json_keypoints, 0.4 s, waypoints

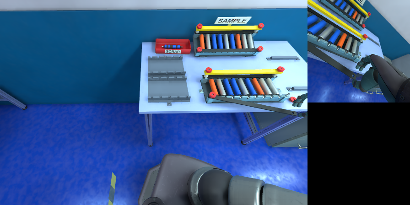R 490 -315 64, 0 0 -100, 99 12 1, 35, tips 15 22 124, 24 72 125, 7 72 125, -10 40 66, -21 39 59. Base. Camera 6 175 574, 50 18 -85, 34 -94 0
{"arm": {"points": [489.0, -314.9, 183.5, 462.4, -317.8, 63.4, 516.7, -311.3, 63.7], "thumb": [15.1, 22.0, 124.2], "index": [23.7, 71.7, 125.3], "middle": [6.8, 71.8, 124.9], "ring": [-9.8, 39.9, 66.1], "little": [-21.2, 38.8, 59.4]}, "base": [0.0, 0.0, 0.000]}

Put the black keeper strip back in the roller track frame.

{"arm": {"points": [488.9, -314.7, 155.3, 462.3, -317.3, 35.2, 516.5, -311.2, 35.4], "thumb": [15.2, 21.8, 124.3], "index": [23.7, 71.8, 125.3], "middle": [6.8, 71.9, 124.8], "ring": [-9.9, 40.0, 65.9], "little": [-21.0, 38.9, 59.1]}, "base": [0.0, 0.1, 0.000]}
